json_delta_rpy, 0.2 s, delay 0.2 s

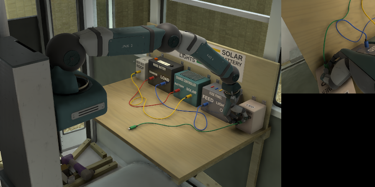R 756 -184 44, 44 -61 -66, -8 70 -71, 2, tips 22 35 107, 19 57 107, 7 45 63. Base. Camera -416 -890 806, 58 68 -44, 76 -65 1

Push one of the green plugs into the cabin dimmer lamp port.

{"arm": {"position": {"x": -0.3, "y": -0.1, "z": 0.8}, "rotation": {"roll": -0.2, "pitch": 0.3, "yaw": -0.4}, "grip": 0.00}, "base": {"forward": -0.1, "left": 0.0, "turn_left": 0.0}}
